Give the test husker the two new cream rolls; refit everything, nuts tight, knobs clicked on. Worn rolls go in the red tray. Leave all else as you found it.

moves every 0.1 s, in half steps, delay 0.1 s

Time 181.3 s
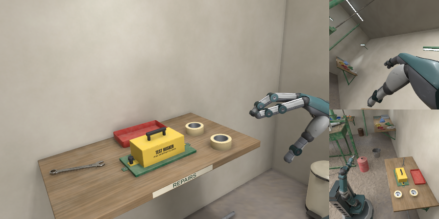C520 R553554356417554487445417504096t515488623i521606624m504606625e642634368

hold
B500500504
B500500514
B500500528
B500500542
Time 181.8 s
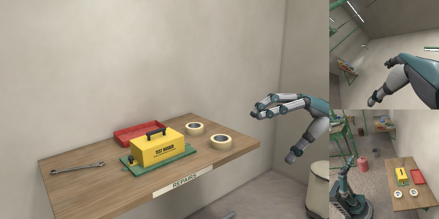C520 R553554355417554486445417503096t515488623i521606624m504606625e642634368

B500500554
R500500498 B500500563
B500500570
B500500573
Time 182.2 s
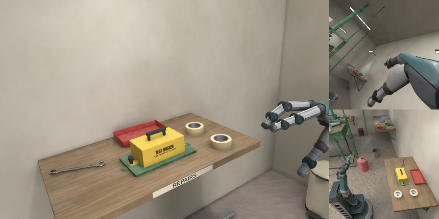C520 R554554343420554473445417494096t515488623i521606624m504606625e639634370

R500500500500500500500 B500500574
B500500572
B500500568
B500500560
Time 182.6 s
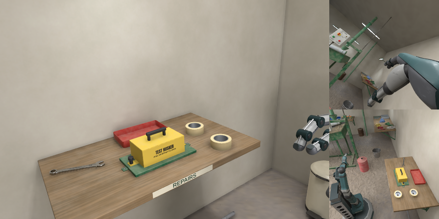C520 R559555324429554455448417481096t515488623i521606624m504606625e635634371

B500500550
B500500538
B500500524
B501500511
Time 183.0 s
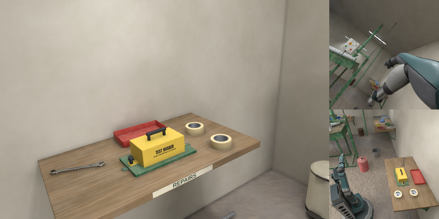C520 R563555315436554445451417474096t515488623i521606624m504606625e632634372

R500500502 B506500502
B517500499
B530500499
B542500499
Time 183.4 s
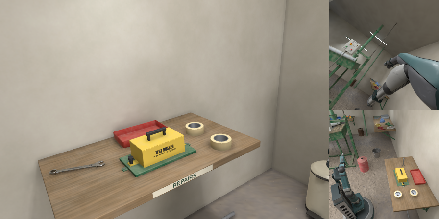C520 R560554317437554445452417474096t515488623i521606624m504606625e630634373

B552500500
B559500500
B562500501
B563500501
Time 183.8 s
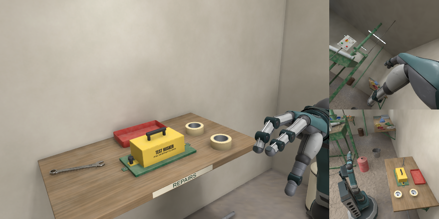C520 R541555330437554445452417474096t515488623i521606624m504606625e612634386

B561500501
B556500500
B549500500
B539500500
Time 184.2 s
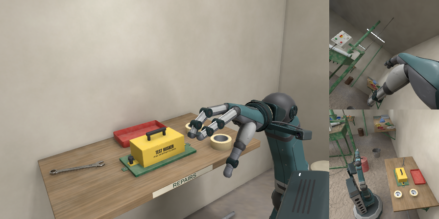C520 R520555345437554445452417474096t515488623i521606624m504606625e590634401

B527500500
B513500500
hold
hold
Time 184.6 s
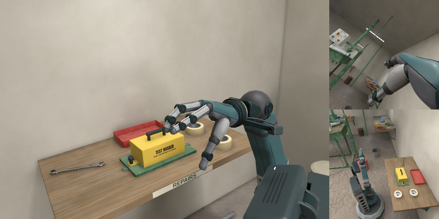C520 R512555350437554444452417474096t515488623i521606624m504606625e580634408

hold
hold
hold
R500496500
R500490500e500490500
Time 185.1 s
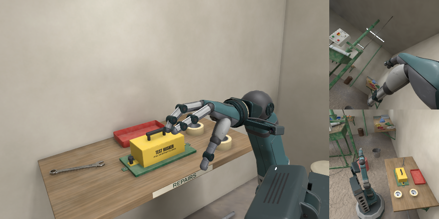C520 R512554350437554445452417474096t515488623i521606624m504606625e580634408

R500482500e502480502
R500476500e505474503
R500470500e502470502
R500464500e502462502
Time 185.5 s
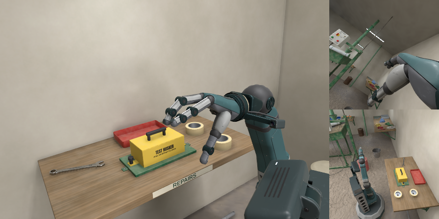C520 R512550350437554444452417473096t515488623i521606624m504606625e580631407

R500458500e498458498
R500452500e491456493
R500448500e484456488
R500452500e489456492
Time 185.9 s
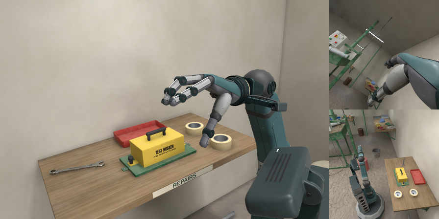C520 R512540350437554444452417473096t515488623i521606624m504606625e579622407

R500458500e500458500
R500458502e500458500
R500456500e498458498
R500458500e498458498
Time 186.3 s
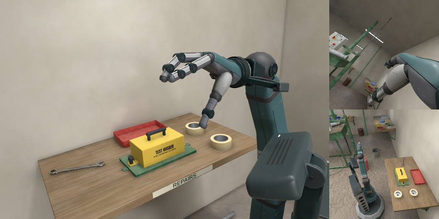C520 R512530350437554444452417474096t515488623i521606624m504606625e577613406

R500462500e502460502
R500462500e505460503
R500460500e502460502
R500458500e502460502
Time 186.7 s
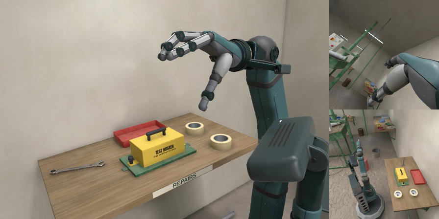C520 R512522350437554444452417473096t515488623i521606624m504606625e577604406

R500458500e500458500
R500458500e500458500
R500460500e502460502
R500460500e505460503
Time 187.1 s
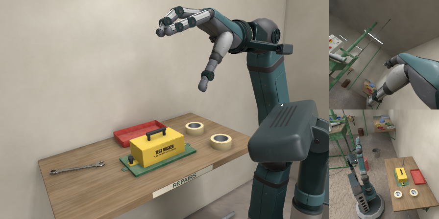C520 R512513350437554444452417473096t515488623i521606624m504606625e577595406

R500456502e500458500
R500458500e500458500
R500458500e498458498
R500458500e498458498
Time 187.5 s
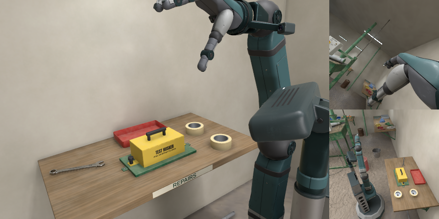C520 R512504350437554444452417473096t515488623i521606624m504606625e578586406

R498460500e502460500
R500462500e505460503
R502458502e500458500
R500458500e500458500
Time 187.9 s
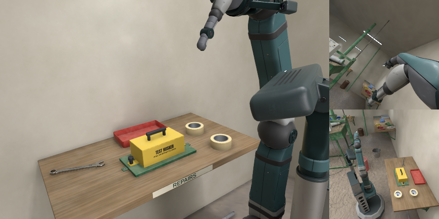C520 R512495350437554444452417473096t515488623i521606624m504606625e578577406

R498458500e500458500
R500458500e500458500
R500458500e498458498
R500462500e502460502
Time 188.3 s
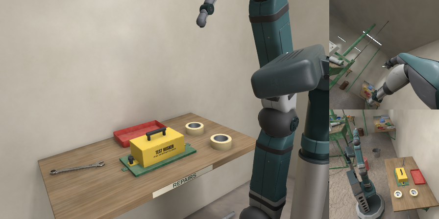C520 R512486350437554444452417473096t515488623i521606624m504606625e577568406

R500462500e505460503
R500458502e500458500
R500456500e498458498
R500458500e500458500
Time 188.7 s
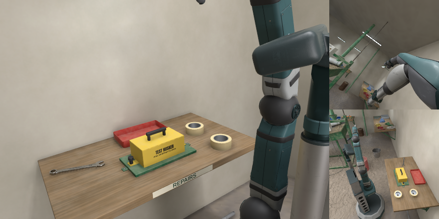C520 R512477350437554445452417474096t515488623i521606624m504606625e578559406

R500460500e502458502
R500458502e500458500
R500458500e500458500
R500462500e505460503
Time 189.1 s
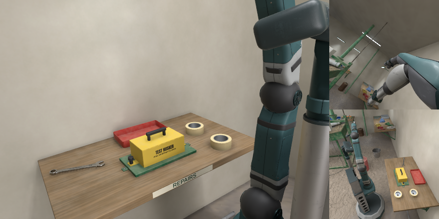C520 R512468350437554445452417474096t515488623i521606624m504606625e578550406

R500466500e511462508
R500472502e518464513
R500478502e511472508
R500484500e502484502
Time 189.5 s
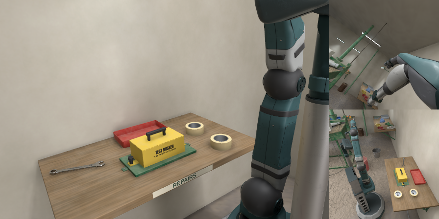C520 R512461350437554445452417474096t515488623i521606624m504606625e580542407

Re498492498
R500496500
hold
hold
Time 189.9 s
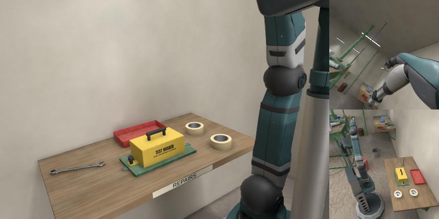C520 R512460350437554444452417473096t515488623i521606624m504606625e580539408

R498500502t500501500i500499500m500499500
R494504515503506495500t500512501i500488501m500488500
R487510532508514489500t500512501i500486501
R478522546512522484500t500514500i500487500m500488500
R474534556512526482500t500512500i500488500m500488500
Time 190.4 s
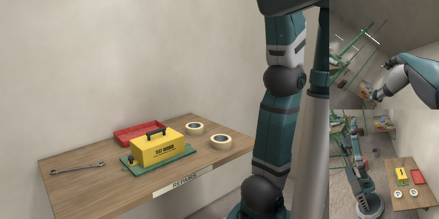C520 R511461354436558449447419474083t515498624i521594625m504597625e579539406

R473540563511528480500t500513500i500488500m500488500
R473544565513530478500t500514500i500488500m500488500
R469548563511530478500t500512500i500489500m500488500
R469552565509530478500t500504500i500495500m500495500
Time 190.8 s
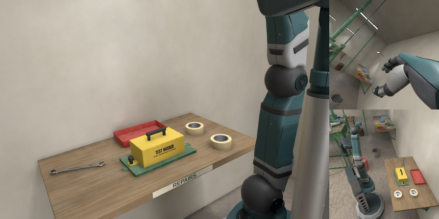C520 R505470366437571468432430479052t515513624i521579625m504582625e578539402

R471554567509530476500t500502500i500497500m500495500
R468556569509530476500t500502500m500496500
R466558572507530477500t500507499i500494499m500497499
R467562576505532477500t500502500i500499500m500499500
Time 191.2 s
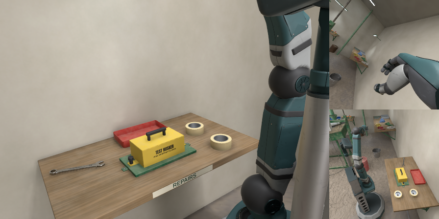C520 R498482380445582485418444492039t515519624i521573625m504574625e580539400

R465566578503530477500t501509499i500494499m500496499
R465568578503530477500t500498500i500502500m500500501
R465570580501528480500m500501500
R465572580501526480500
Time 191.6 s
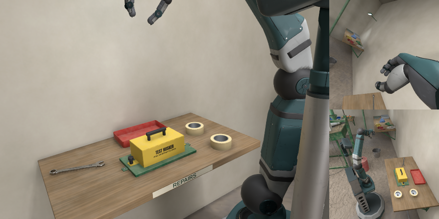C520 R492494394456590497410456507029t516526624i521569625m504571625e582539397

R465572580499524482500
R465574580499524482500
R467576580498522484500
R467576578498520484500
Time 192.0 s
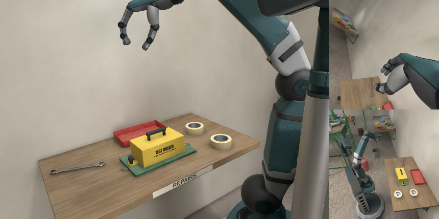C520 R484512413471596503408471527036t515521624i521572625m504573625e581539394

R469576577498518486500
R469578577498516488500
R471580575498514488500
R470580573496514488500
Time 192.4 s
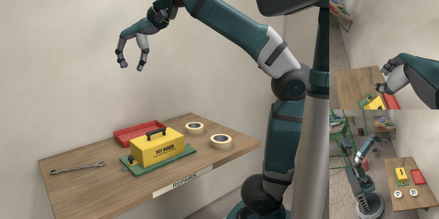C520 R477528428482598504410482539036t515521624i521572625m504573625e578539393

R472580573497514490500
R474582571499512492500
R474584569499510492500
R473584567497510492500
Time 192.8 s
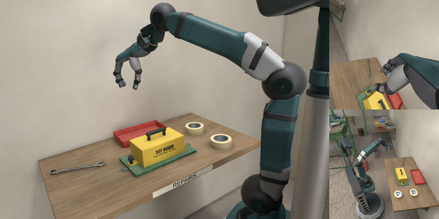C520 R471546443490599503413490548036t515521624i521572625m504573625e573538394

R475586566497510494500
R479588562499508496500
R478590560499506496500
R478592558499506496500
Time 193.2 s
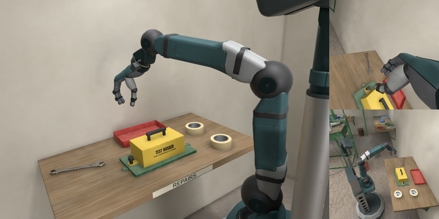C520 R465565456495600502416495554036t515521624i521572625m504573625e566538397

R480594554499506496500
R483594549499506496500
R484596545500506498500
R484600541500504498500
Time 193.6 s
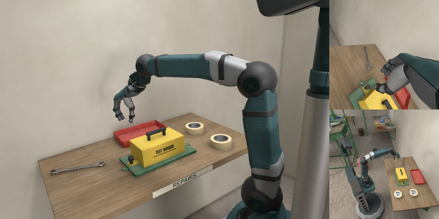C520 R461583466498600501418498558036t515521624i521572625m504573625e559538403

R489600532500502498500
R492596525500502498500
R496582515500502500500
R499562506
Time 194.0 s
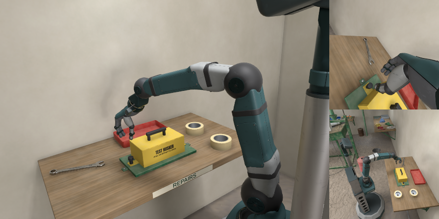C520 R457607475500600500420500560036t515521624i521572625m504573625e552540408

R500534502
hold
hold
hold
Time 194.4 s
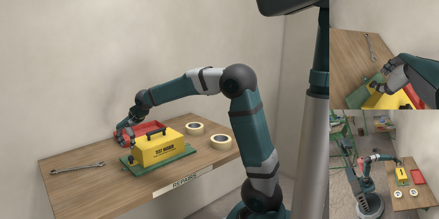C520 R457616475500600500420500560036t515521624i521572625m504573625e550540410

hold
R501518508500502500500
R504538514
R504558516500502500500
R504568512500502500500
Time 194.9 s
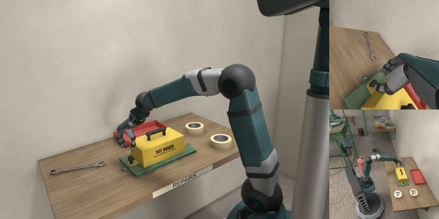C520 R457619477500600500421500561036t515521624i521572625m504573625e549541411

R501564508
R501552504
R502536500
R502522500
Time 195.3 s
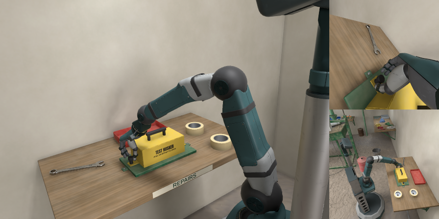C520 R457633479500600500421500562036t515521624i521572625m504573625e545542414

R500512500
hold
hold
hold
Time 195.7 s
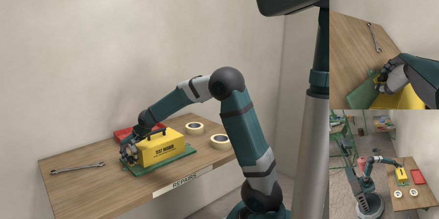C520 R458636479500600500421500562036t515521624i521572625m504573625e544543415

Rt500504500i500496500m500496500
hold
Rt500504500i500496500m500496500
Rt500503500i500496500m500496500
Rt500503500m500496500
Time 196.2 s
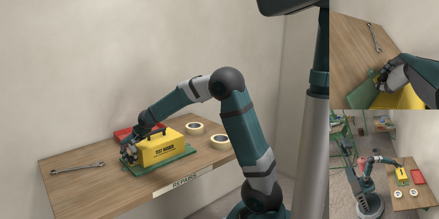C520 R458636479500600500421500562028t515525624i521568625m504568625e544543415

Ri500496500m500496500
Rt500503500i500496500m500495500
Rt500503500i500496500m500496500
Rt500503500i500496500m500495500
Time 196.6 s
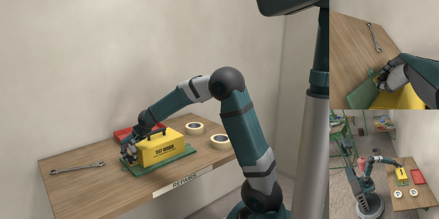C520 R458636479500600500421500562019t515528624i521563625m504563625e544543415

Rt500503500i500496500m500495500
Rt500503500i500496500m500495500
Rt500504500i500496500m500495500
Rt500499500i500501500m500498500
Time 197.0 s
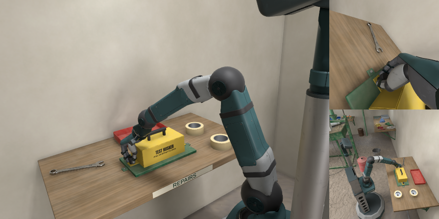C520 R458636479500600500421500562012t516531624i521559626m504557626e544543415

Rt500506498i500496498m500499498
Rt501514496i499491497m500497498
hold
R500496500m500496499
R500492500
R500490500i500492497
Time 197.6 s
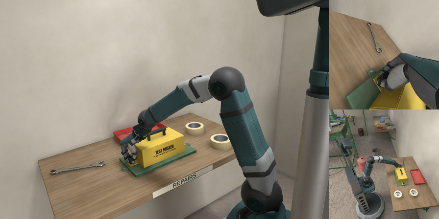C520 R458636478500600500421500562009t516533624i521558625m504557625e544543415

R500486500t501514496i500490497m501495498
R500482500t501516495i499489496m501494497
R500480500t501517494i499488495m500493497
R500490500
